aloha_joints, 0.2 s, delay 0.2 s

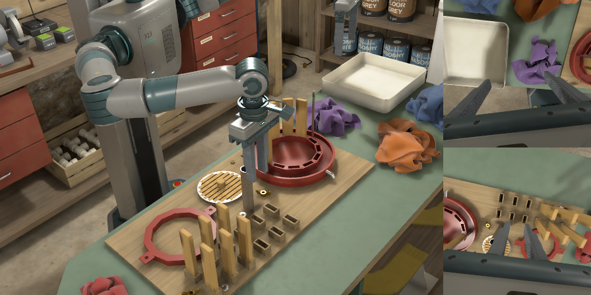R joints 103 46 -94 75 -82 97 40, 694 -386 229, 0 1 -100, -19 -98 -1, 34. L joints 108 45 -97 83 102 -97 38, 666 339 257, 0 0 -100, 0 -100 0, 128. Torso joints 655. Base. Camera 1143 -1193 967, -46 68 -58, 86 51 -9
[1.893, 0.789, -1.698, 1.457, 1.783, -1.696, 0.668, 1.00, 1.802, 0.801, -1.639, 1.312, -1.430, 1.701, 0.703, 0.27, 0.655, 0.000, 0.000, 0.000]

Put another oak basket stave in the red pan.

[1.894, 0.789, -1.698, 1.456, 1.784, -1.698, 0.667, 1.00, 1.758, 0.859, -1.678, 1.133, -1.475, 1.647, 0.507, 0.27, 0.654, 0.000, 0.000, 0.000]
